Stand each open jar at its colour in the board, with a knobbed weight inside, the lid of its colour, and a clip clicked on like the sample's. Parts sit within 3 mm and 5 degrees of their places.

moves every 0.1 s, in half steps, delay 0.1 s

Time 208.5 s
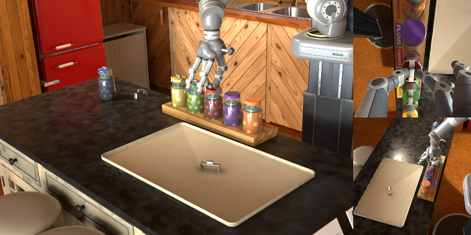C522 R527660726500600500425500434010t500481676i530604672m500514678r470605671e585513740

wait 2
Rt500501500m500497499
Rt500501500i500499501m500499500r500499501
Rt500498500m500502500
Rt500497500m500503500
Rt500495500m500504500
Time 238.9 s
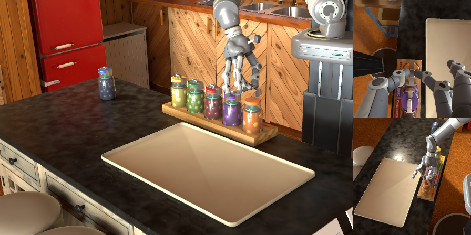C522 R558651690529591469426501433008t500483675i530595676m500514678r470595676e591510743

hold
hold
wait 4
R503506501t500513495i500499500m500478490
R503512501500502500500t500510496m500482492
R503516501t500508497m500486494
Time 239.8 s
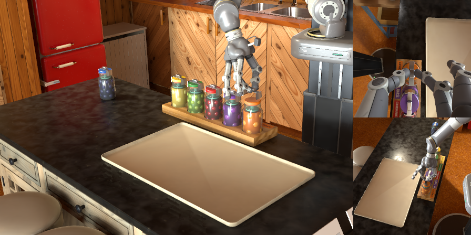C522 R558653690528591468426500433008t500483675i530595676m500514678r470595676e588511743

R501518502501502502500t500506498m500488495
R501518502t500505498m500490496
R502518499t500504499i500501500m500491497r500501500
R500518500i500503499m500492497r500503499
R500514500t500504499i500506498m500493497r500505498
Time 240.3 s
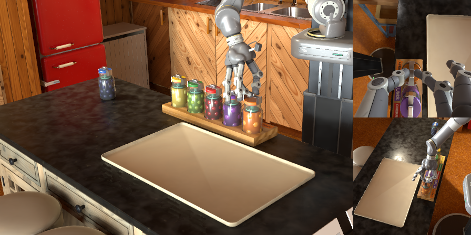C522 R559658690528591468425500434009t500482676i530594676m500514678r470595676e585513743

R500508500i500507497r500506497
Rt500504499i500507496m500494498r500507496
Ri500506496r500507496
Rt500503499i500506497r500506497
Ri500505497r500505497
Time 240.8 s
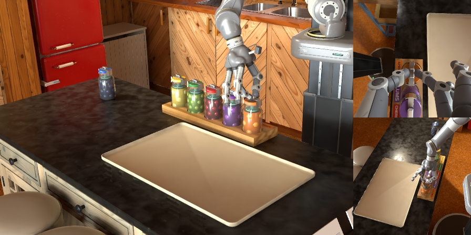C522 R559660690528591468425500434010t500481676i530602672m500515679r470603672e583514743

Ri500504498
hold
Ri500502499m500494498r500502499
Rt500502499m500496498
Rt500501500i500499500m500498500r500500501
Rt500499500m500501500r500498501
Rt500498500m500502500r500498501
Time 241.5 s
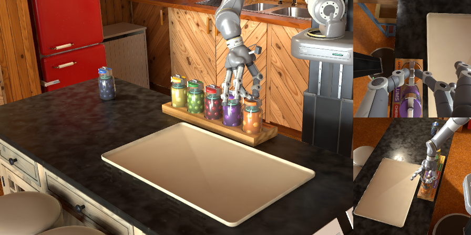C522 R559660690528591469425500434011t500481676i530609669m500515679r470609669e583514743

Rt500496500m500503500
Rt500495500m500504500
Rt500492500i500508495m500508499r500509494
Rt500492500i500513492m500508499r500513491
Rt500493500i500514491m500505499r500514490
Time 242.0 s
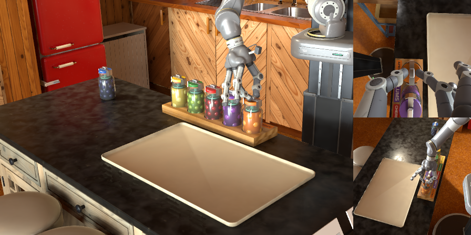C522 R559660690527591468425500434019t500477676i530609669m500519679r470608669e583514743

Ri500509493m500501500r500510492
R500498500i500505496m500499500
R500488500t500503500m500498500
R499478498i500502498r500503497
R489478490t500504500r500504496
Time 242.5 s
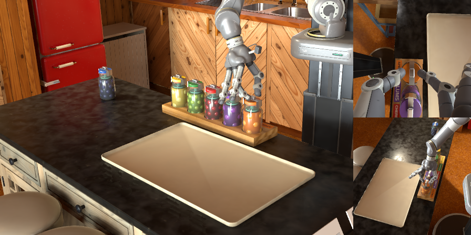C522 R558659690527591468425500434029t500471676i530624658m500523678r470621660e584514743

R479484480i500502498
R477500481i500504497r500505496
R483516487
R491522493i500502498r500503497
R498524497
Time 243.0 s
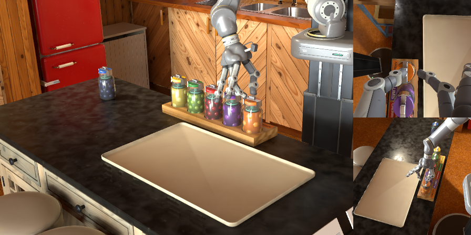C522 R554657686528591469425500434025t500474676i530624658m500522678r470624658e583514741

R498528497t500502500
R496532498t500502501
R495532496498500504500
hold
R494518494t500501503
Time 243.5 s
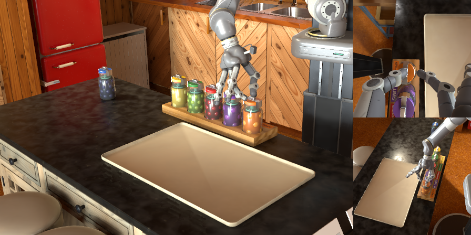C522 R555659687530590470424503435024t500475674i530625657m500522678r470625657e580516740

R495504496
R500492500
R509484507
R519490517e518486519
R525504522t500501499
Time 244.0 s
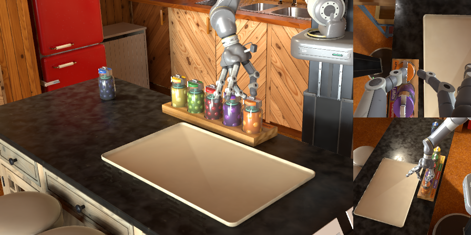C522 R555657687528591469425501434024t500475677i530625657m500522678r470625657e584514741

R514518515t500500499
R503524505
R500516500
Rt500499500
Rt500499500
